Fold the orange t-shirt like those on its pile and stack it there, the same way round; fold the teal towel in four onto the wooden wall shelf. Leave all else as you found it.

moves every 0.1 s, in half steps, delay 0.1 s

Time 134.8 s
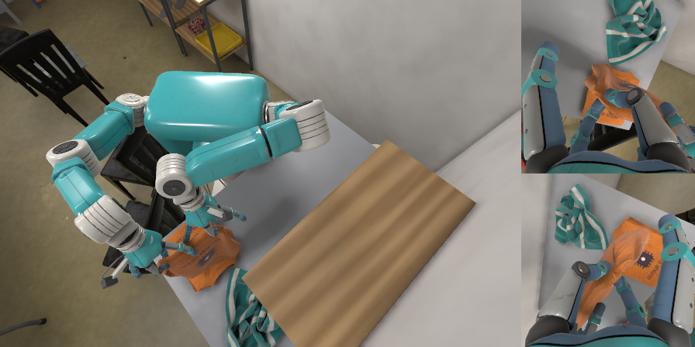C565 R431660263523593470470536589002t500496622i576500622m500511620r425500622e369636326 L460660285522593470530464412001t500503621i575500622m500489619r416500618e516610329

R528502466492490494500 L519502476492490494500
R528502466493490493500 L519502476493490493500
R527502468491490492500 L519502476491490492500
R526504469493492493500 L520502477493492493500
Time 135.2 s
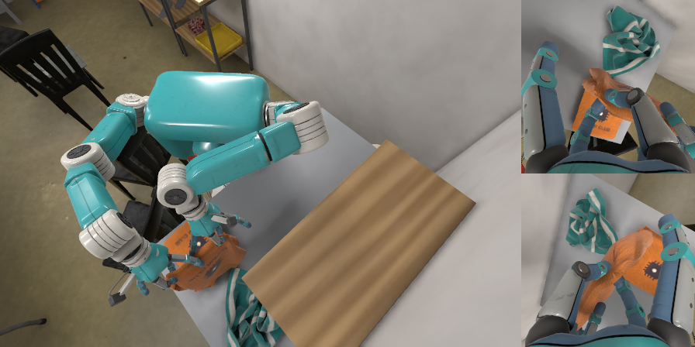C565 R437661255529590467465542584002t500496622i576500622m500511620r425500622e377638324 L464661279529590467535458416001t500503621i575500622m500489619r416500618e514611328

R525502474492492494500 L519502479492494494500
R522498479493494496500 L516502484493494496500
R515498486495496497500 L510500490495496497500
R507498493 L503498495
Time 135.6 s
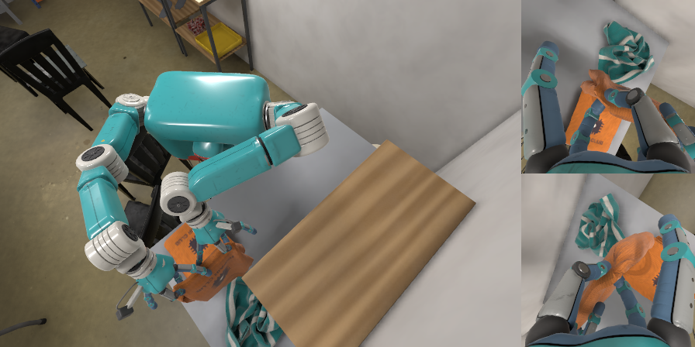C565 R441662249535587464463547580002t500496622i576500622m500511620r425500622e386641324 L468662274535587464537452420001t500503621i575500622m500489619r416500618e514612327

hold
hold
hold
hold
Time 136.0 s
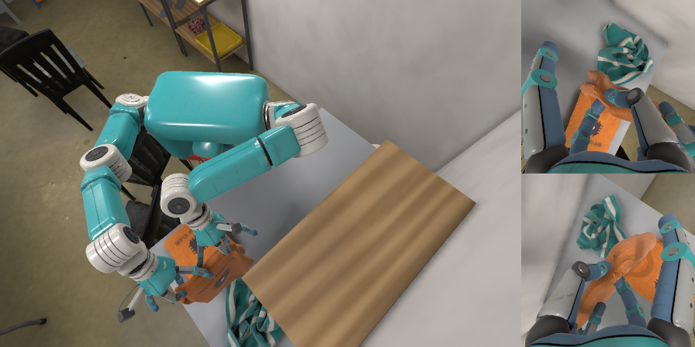C565 R442663248535587464463548580002t500496622i576500622m500511620r425500622e387641325 L468663274535587464537452420001t500503621i575500622m500489619r416500618e514612327

L501496503
L501496503500498500500
hold
R501496503
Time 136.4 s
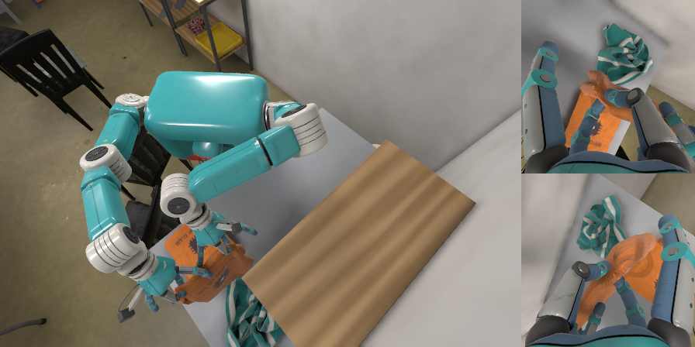C565 R442663248535587464463548580002t500496622i576500622m500511620r425500622e387641324 L468662274535587464538452421001t500503621i575500622m500489619r416500618e514612327

hold
hold
hold
hold
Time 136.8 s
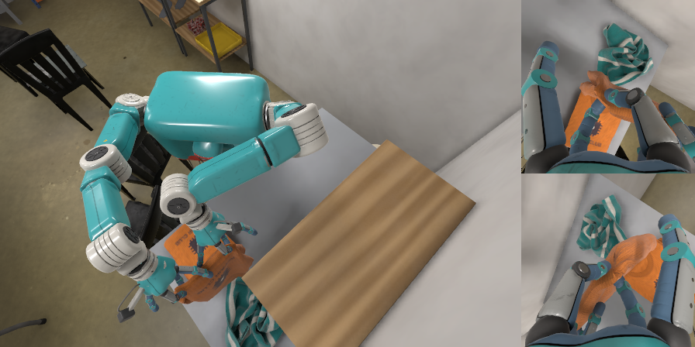C565 R442663248535587464463548580002t500496622i576500622m500511620r425500622e387641325 L468662274535587464538452421001t500503621i575500622m500489619r416500618e514612327

hold
hold
hold
hold
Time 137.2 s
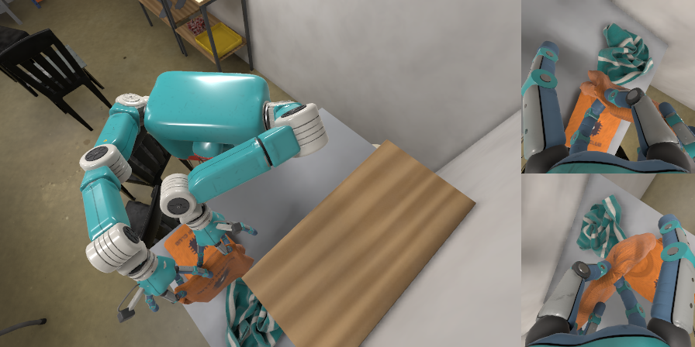C565 R442663248535587464463548580002t500496622i576500622m500511620r425500622e387641325 L468662274535587464538452421001t500503621i575500622m500489619r416500618e514612327

hold
hold
hold
hold
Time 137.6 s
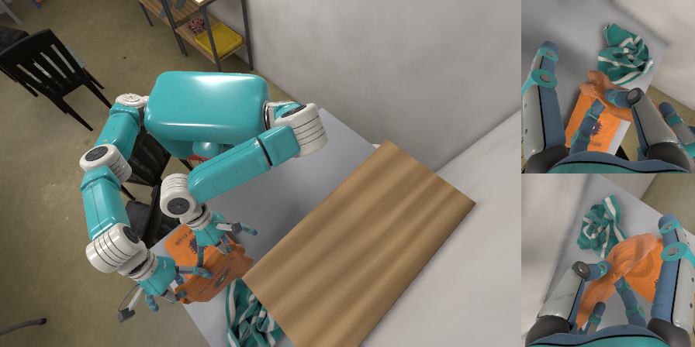C565 R442663248535587464463548580002t500496622i576500622m500511620r425500622e387641325 L468662274535587464538452421001t500503621i575500622m500489619r416500618e514612327

hold
R501504503501498498500 L501504503e496496502
R499514502 L499514504
R496524502 L497524505
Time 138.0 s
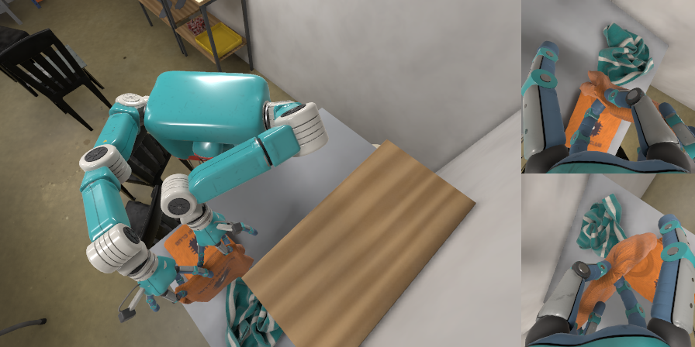C565 R442664248536587465463548580002t500496622i576500622m500511620r425500622e386642324 L468663274535587464538452421001t500503621i575500622m500489619r416500618e514611328

R494530505 L497532505501500498500
R493534510 L493534507
R488532514 L488534514
R483532518 L485532519
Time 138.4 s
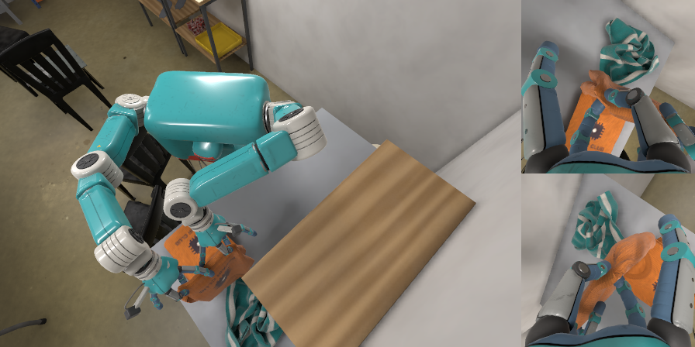C565 R440672250536587465463548580002t500496622i576500622m500511620r425500622e376646321 L467672276536586465537452420001t500503621i575500622m500489619r416500618e512613326

R481530521 L481530521
R480528523 L477528523
R477524523 L476526525
R475522526 L476522528
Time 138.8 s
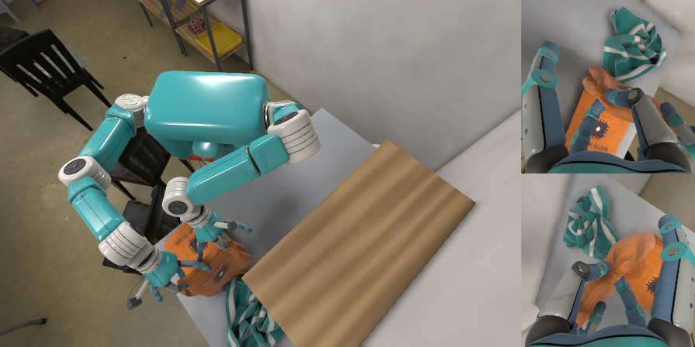C565 R436678254536587465463548580002t500496622i576500622m500511620r425500622e365650320 L462678280536586465537452420001t500503621i575500622m500489619r416500618e509614325

R474520528e452504503 L474520528
R474520528 L474520528
R474518528 L474518528
R474520528 L474518528
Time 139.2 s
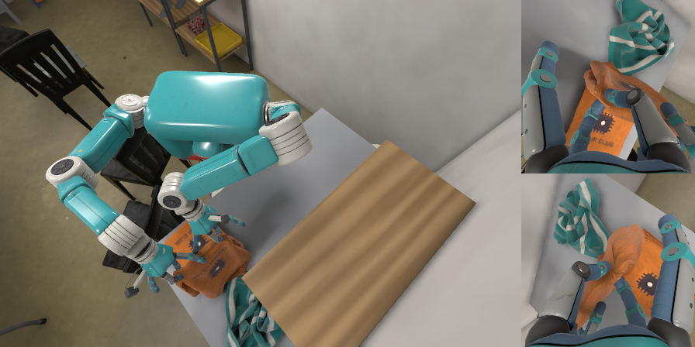C565 R431683259536587465463548580002t500496622i576500622m500511620r425500622e357651321 L457683285536586465537452420001t500503621i575500622m500489619r416500618e505614324

R474518528 L474520528
R474520528499500502500 L474520528
R475520526 L474520528
R475520526 L474520528
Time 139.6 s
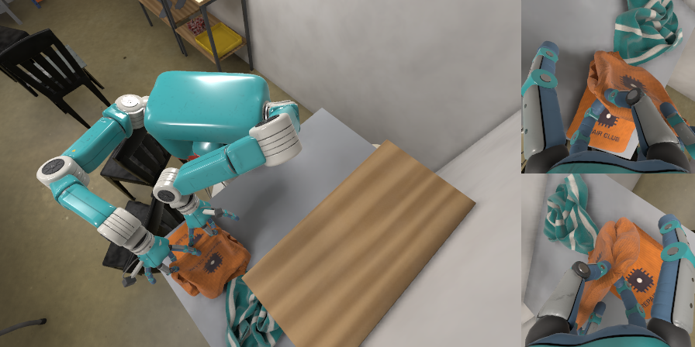C565 R425688265535587465462548579002t500496622i576500622m500511620r425500622e348653323 L452688291536586465537452421001t500503621i575500622m500489619r416500618e500615324

R475520526 L475522526
R475522526 L475522526
R476524525502500501500 L478524526501500503500
R477524523 L478524526
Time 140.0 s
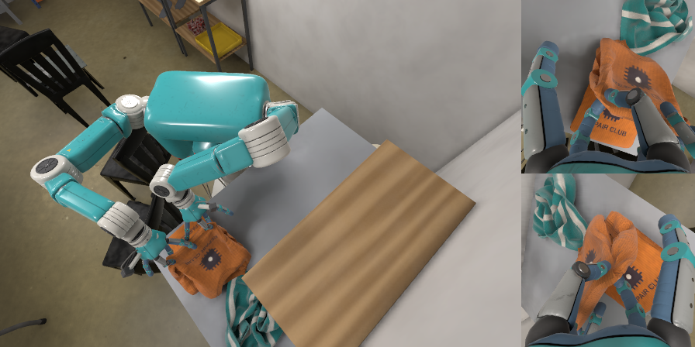C565 R420693270535587465462548580002t500496622i576500622m500511620r425500622e340655325 L446693296536586465537452420001t500503621i575500622m500489619r416500618e494616324

R479526524502500501500 L479524524502500501500e472506503
R478526526 L476526525503500502500
R476524525502500504500 L476524525
R477524523e477500513 L478526526502498504500
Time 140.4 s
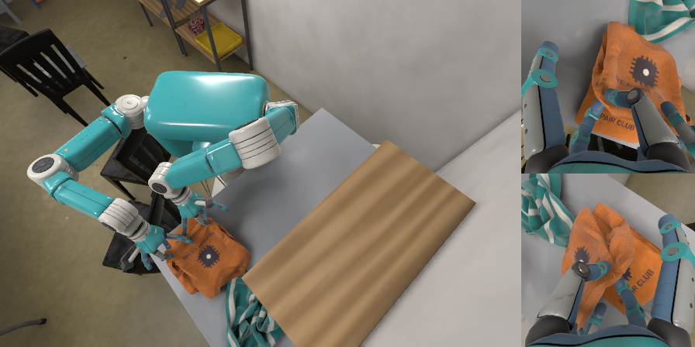C565 R415699275535587466462546580002t500496622i576500622m500511620r425500622e334658328 L442699301534588466538454420001t500503621i575500622m500489619r416500618e488618324

R479524524503500502500e477502513 L478526526502500504500
R478526526503500502500 L477526523503500502500
R477526523504498505500 L477526523503500502500
R478526521504498505500 L479526524504500505500
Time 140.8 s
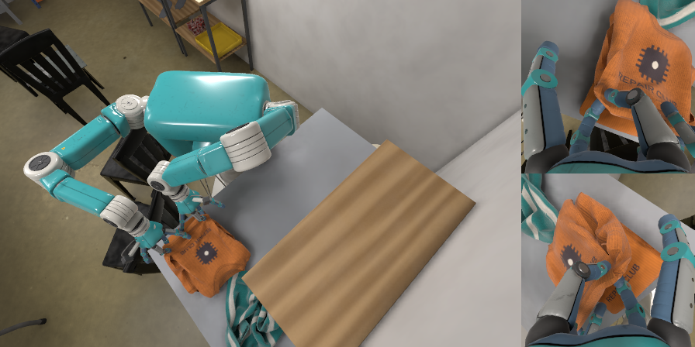C565 R410705280532589468461544581002t500496622i576500622m500511620r425500622e329659330 L437705306533589468539456419001t500503621i575500622m500489619r416500618e483620324

R479526524503500502500 L479526524504500505500
R479528524503500502500 L479526524504500505500
R478526521504500505500 L478526521504500505500
R480528523505500506500 L480528523504500505500
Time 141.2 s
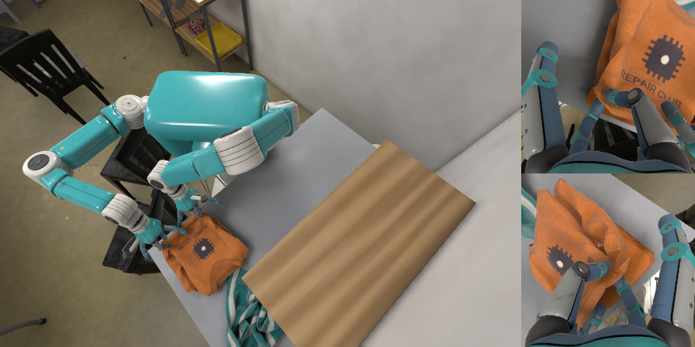C565 R406712285530591470460540582002t500496622i576500622m500511620r425500622e325661333 L432711311530591470540460418001t500503621i575500622m500489619r416500618e478624323

R480528523505500506500 L480528523505500506500
R481526521505500506500 L481526521505500506500
R483524518505500506500 L483524518505500506500
R487520515 L487520515505500503500
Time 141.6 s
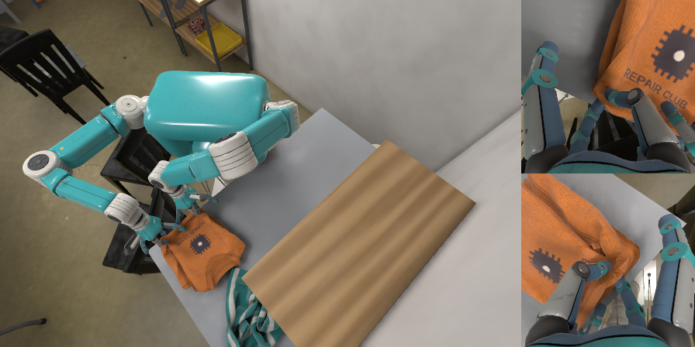C565 R402718289526593474458535584002t500496622i576500622m500511620r425500622e323663334 L428718315526593474542465416001t500503621i575500622m500489619r416500618e475627322

R489512512503500502500 L489514512503500502500
R494504505
hold
R501498503
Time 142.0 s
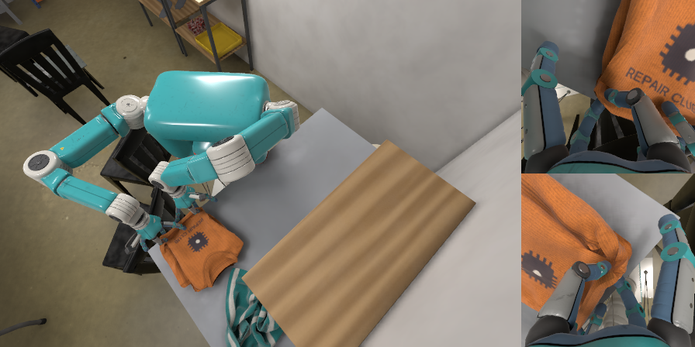C565 R400721291525594476458533585002t500496622i576500622m500511620r425500622e321664335 L426721317524594476542467415001t500503621i575500622m500489620r416500618e473630322

hold
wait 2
R499496502 L499498502
R498496503t500520483i503500499m500472478r497500499 L498498503t500482485i504500498m500526481r498500498e502508494
Rt500501494i512500494m500490493r488500494 L497496505t500501496i512500494m500508494r493500495e502510494
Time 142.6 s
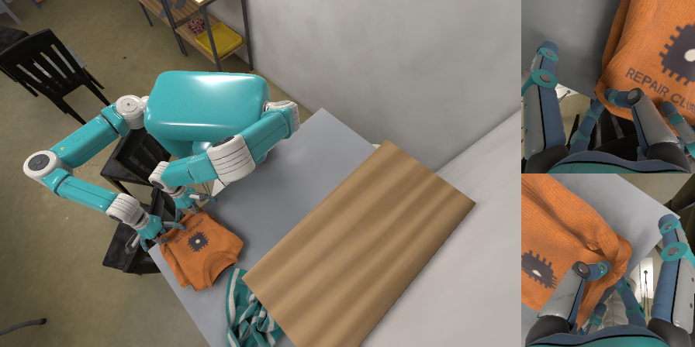C565 R400721291525594476458533585002t500496622i576500622m500511620r425500622e321664335 L426721317524594476542467415001t500503621i575500622m500489620r416500618e473630322

R498496503t500482501i515500491m500511502r487500493 Lt500520502i516500491m500489503
R497496505t500478501i516500489m500518503r487500491 L498496503t500524503i515500490m500483504r488500491
R497496505t500479502i510500493m500521504r490500493 L498496506t500523503m500480505r492500493e503508492
R499496504t500490501i506500495m500511502r491500493 L498496506t500510501i507500494m500489502e503516488
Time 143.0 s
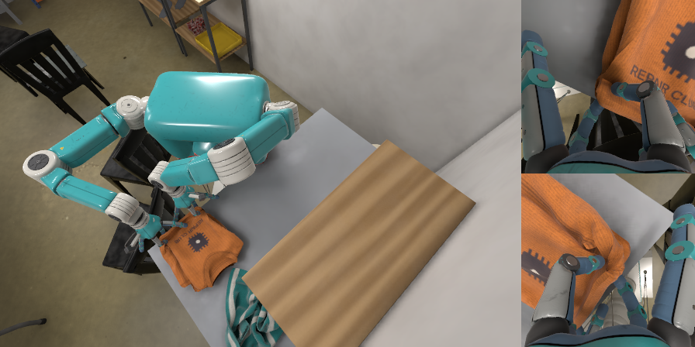C565 R399721292525594476458533585031t500477623i592500612m500521622r411500614e321664336 L425721318524594476542467415031t500523623i591500613m500478622r408500612e473632320

R498498503t500498500m500504501 L498498503t500502500m500496501e503516488
R497496505i502500498 L498498503
Rt500503499i502500498m500496499 L497496505i501500499m500501500
R499496504t500506498i499500500m500490497r502500502 Le499506497
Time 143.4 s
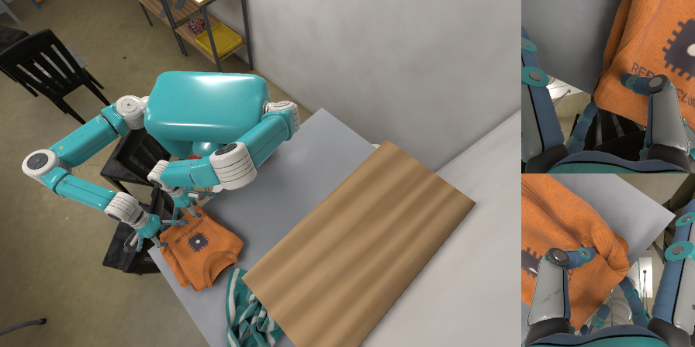C565 R398720292525594476458533585044t500472623i594500611m500528623r404500609e320664336 L425720318524594476542467415044t500528623i596500609m500471624r407500612e473634319

R498498503t500500501i503500497m500499500r500500499 L499496504
R498498503t500498501i503500497m500503501 Le502508494
Ri503500497
Ri503500497r498500498
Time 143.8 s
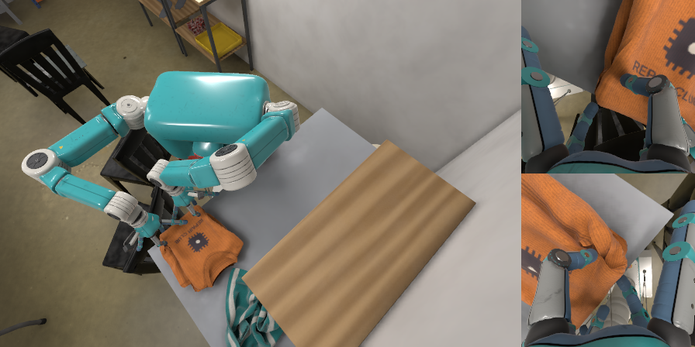C565 R398720293525594476458533585039t500473623i593500612m500525623r406500610e320664337 L425720319525594476542467415043t500528623i595500610m500472623r407500612e474635318

Rr498500498 L500498500
Rr498500498
R501494503 L499496502
R498484503r498500498 L497486505
R494472505r498500498 L493472507
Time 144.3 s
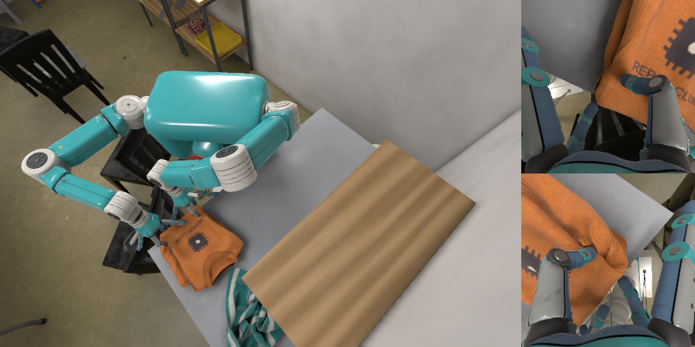C565 R398720293525594476458533585042t500472623i592500612m500527623r408500612e320664337 L424720319524594476542467415043t500528623i595500610m500472623r407500612e474635318

R492458509r498500498 L493456510
R492448509r498500498 L495448511
R494442508503506502500 L499446512503502502500
R498442503508514506500e514460497 L505446511508506506500
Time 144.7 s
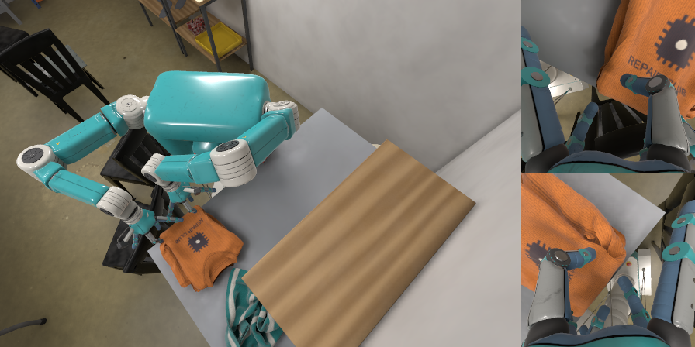C565 R396713294525594476458533585042t500472623i592500612m500527623r409500613e318660339 L423712320524594476542467415043t500528623i595500610m500472623r407500612e475631320

R501444498513520509500 L515446510510510510500
R502444494515526510500 L522448510514514512500
R502446489515528510500 L530452513514514512500
R505448486517528511500 L538454511514514512500
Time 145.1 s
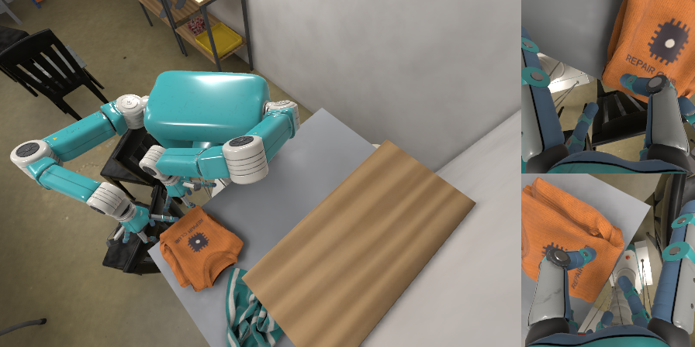C565 R396700293515597482471522593042t500472623i592500612m500527623r410500614e325650336 L426700323516597483537478410043t500528623i595500610m500472623r407500612e487625318

R506452485517528511500 L547456510515514513500
R508454481517528511500 L552458509517514511500
R509458480515526510500 L556464509515512510500
R510462478513524509500 L556470509513512509500
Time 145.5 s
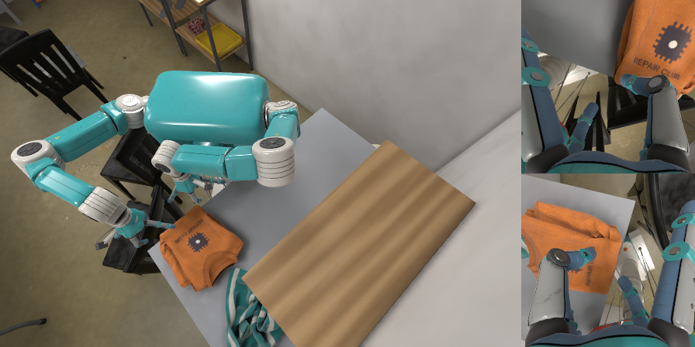C565 R397691290506599491488509599042t500472623i592500612m500527623r410500614e332646332 L435693324507599492530490405043t500528623i595500610m500472623r407500612e501624316

R511470481510520507500 L550476508509510508500
R508478484508514506500 L539482507508506506500
R503488492505508503500 L519490504505504503500
L506496502
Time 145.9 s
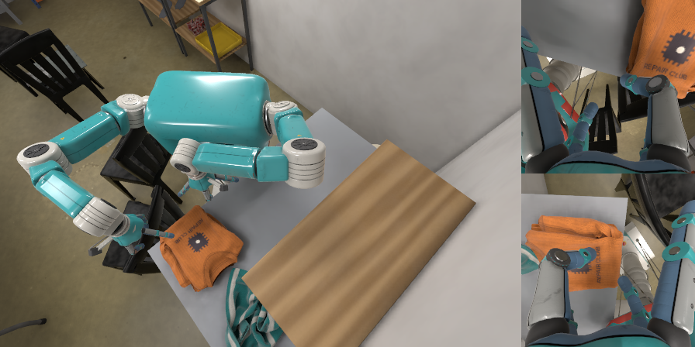C565 R398685286500600500502500600042t500472623i592500612m500527623r410500614e341643329 L445688326500600499524499403043t500528623i595500610m500472623r407500612e516626315

hold
hold
R502504494500506500500t500504500i504500496m500496500r494500495
R500512483500512500500t500505500m500495500
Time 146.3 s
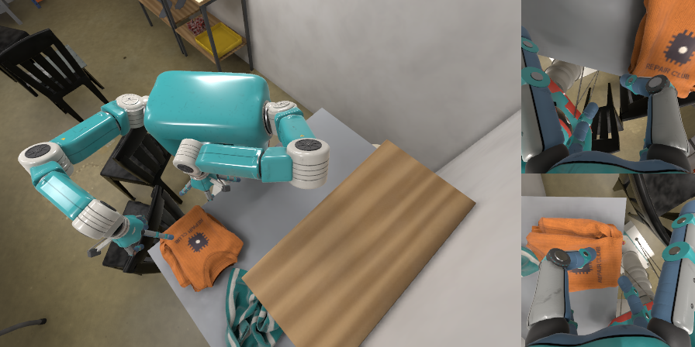C565 R398685285499600500503500600042t500472623i592500612m500527623r410500614e342643329 L446688326500600500522500403043t500528623i595500610m500472623r407500612e517626315

R501518474498520499500t500505500m500495500e512504493
R501522467498526499500t500505500m500495500
R502528465498530499500t500505500m500495500
R501534462500534500500t500505500m500495500
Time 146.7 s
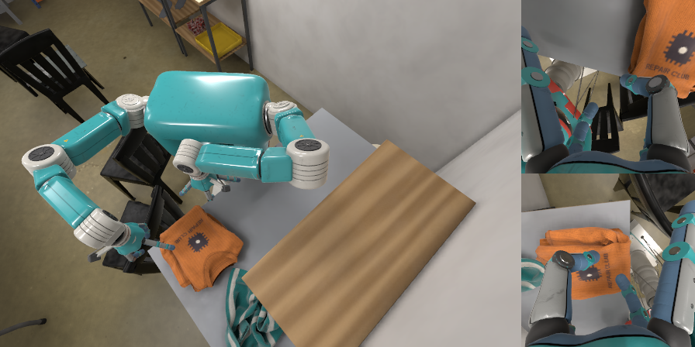C565 R398689280500600500517500599031t500478623i592500612m500522623r404500609e344644327 L446688326500600500523500403043t500528623i595500610m500472623r407500612e517626315

R501536462499534502500t500505500m500495500
R504536466499534502500t500505500m500495500
R504538469498534499500t500505500m500495500
R504538469498534499500t500505500m500494500
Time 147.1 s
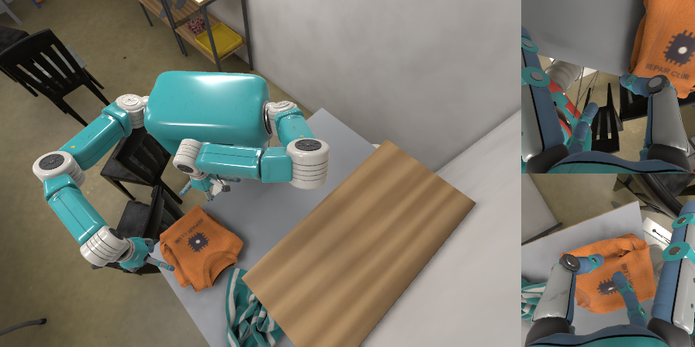C565 R399698271499600500544500590018t500485623i592500612m500516623r404500609e350650323 L446688326500600500523500403043t500528623i595500610m500472623r407500612e517626315

R506540470498530499500t500505500m500494500
R506542473499526502500t500505500m500494500
R508544474500520500500t500505500m500494500e526522491
R510546475500516500500t500505500m500494500
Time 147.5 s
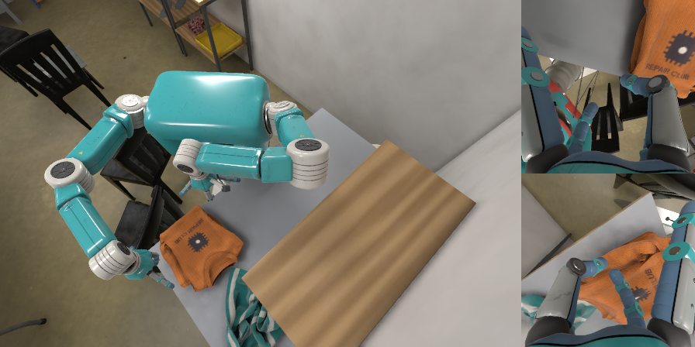C565 R400706265500600500560500580007t500491623i592500612m500510624r404500609e354654321 L446688326500600500523500403043t500528623i595500610m500472623r407500612e517626315

R509546477498514499500t500505500m500494499
R507548483497514501500t500508496i503500497m500487493
R504548491500510500500t500518487i501500499m500473480r503500502
R504544498500506500500t500513492i495500504m500480487r507500506
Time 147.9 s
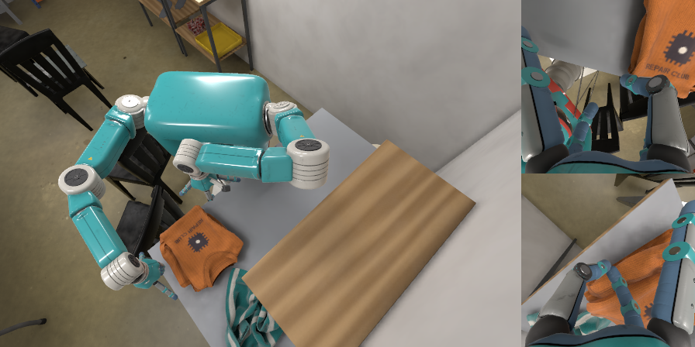C565 R401717260500600500569500572000t500496624i592500612m500505624r404500609e359660319 L446688326500600500523500403043t500528623i595500610m500472623r407500612e517626315

R503534502t500504497i492500506m500491495r505500504
R502524504t500502499i496500503m500495497r505500504
R502512504t500502498i501500500
Ri503500498m500495497r501500500
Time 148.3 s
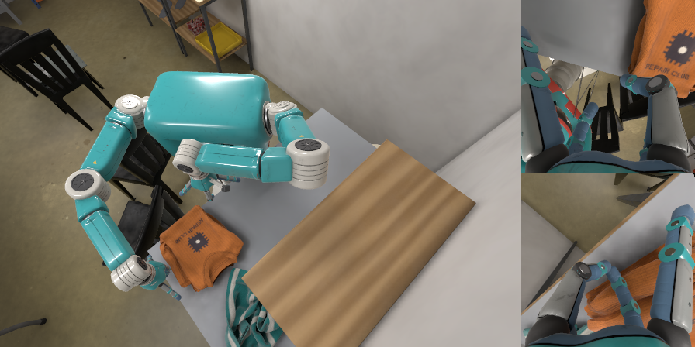C565 R402725259500600500571500570000t500495623i586500617m500505623r411500615e360665318 L446688326500600500523500403043t500528623i595500610m500472623r407500612e517626315

Ri504500497m500495497r498500498
Rt500503498r496500497
hold
R502498501t500502498m500496497
